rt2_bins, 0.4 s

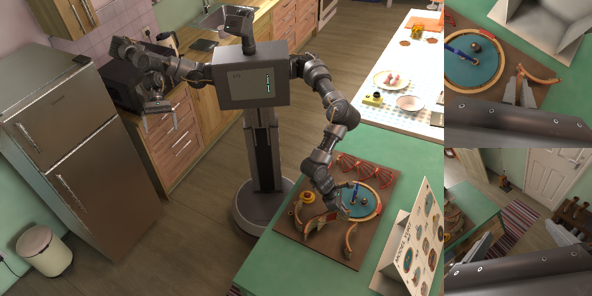R 445 -385 537, 76 14 -64, 35 -91 21, 110. L 613 359 170, 10 48 -87, 98 -19 1, 10. Base. Camera 1461 110 1437, -69 -17 -70, -9 98 -15

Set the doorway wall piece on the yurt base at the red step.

0 128 128 128 128 128 128 0 122 142 145 129 127 70 255 128 128 128
